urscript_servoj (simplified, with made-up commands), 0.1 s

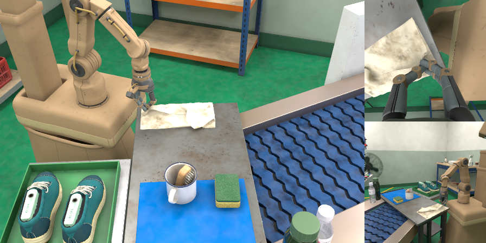R joints -1 4 133 -14 50 170, 273 4 757, 1 -1 -100, -100 3 -1, 0, tips 0 -4 120, 10 -3 121, -10 4 122. Torso joints 249. Camera 806 -909 1586, -30 69 -65, 93 37 -3
servoj([-0.0182, 0.0652, 2.3146, -0.2387, 0.8784, 2.9688])
rq_move(255)
set_thumb([0.000, -0.004, 0.120])
set_index([0.010, -0.003, 0.121])
set_middle([-0.010, 0.004, 0.122])
set_torso([0.249])

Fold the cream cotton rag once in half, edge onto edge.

servoj([-0.0245, 0.0608, 2.3327, -0.2315, 0.8667, 2.9806])
rq_move(254)
set_thumb([0.000, 0.013, 0.110])
set_index([0.010, -0.014, 0.114])
set_middle([-0.010, -0.010, 0.115])
